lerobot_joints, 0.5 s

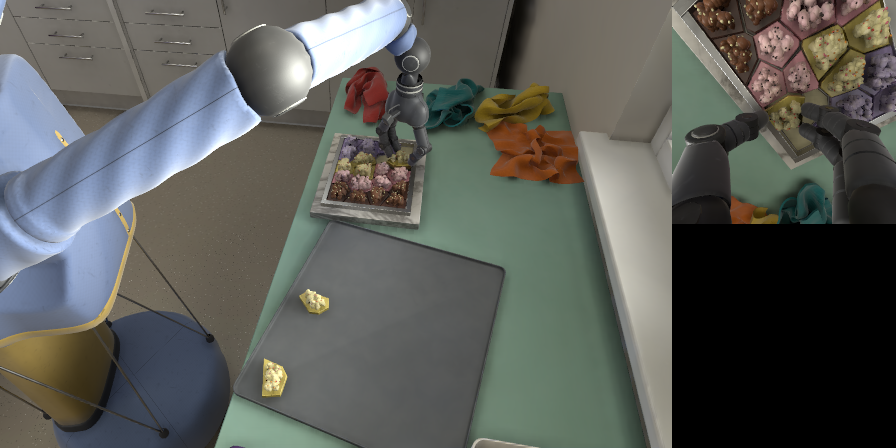R joints 116 -5 -119 68 -71 36 34, 859 185 68, -1 1 -100, -62 78 1, 41, tips 0 -32 176, 15 31 178, -15 32 178. Torso joints 465. Base. Camera 634 -766 835, 3 69 -73, 100 -8 -3
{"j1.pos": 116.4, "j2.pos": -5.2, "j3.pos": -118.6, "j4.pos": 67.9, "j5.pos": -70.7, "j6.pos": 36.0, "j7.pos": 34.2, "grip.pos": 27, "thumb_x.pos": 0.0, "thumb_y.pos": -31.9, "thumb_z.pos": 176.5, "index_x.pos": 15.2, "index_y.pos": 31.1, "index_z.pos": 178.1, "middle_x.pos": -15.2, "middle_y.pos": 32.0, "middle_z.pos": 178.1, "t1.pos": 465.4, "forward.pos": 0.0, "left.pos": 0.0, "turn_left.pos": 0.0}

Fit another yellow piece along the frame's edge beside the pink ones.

{"j1.pos": 115.6, "j2.pos": -4.8, "j3.pos": -118.5, "j4.pos": 68.5, "j5.pos": -70.2, "j6.pos": 35.0, "j7.pos": 34.5, "grip.pos": 17, "thumb_x.pos": 0.0, "thumb_y.pos": -24.7, "thumb_z.pos": 174.9, "index_x.pos": 15.2, "index_y.pos": 25.0, "index_z.pos": 176.9, "middle_x.pos": -15.2, "middle_y.pos": 26.8, "middle_z.pos": 176.9, "t1.pos": 465.4, "forward.pos": 0.0, "left.pos": 0.0, "turn_left.pos": 0.0}
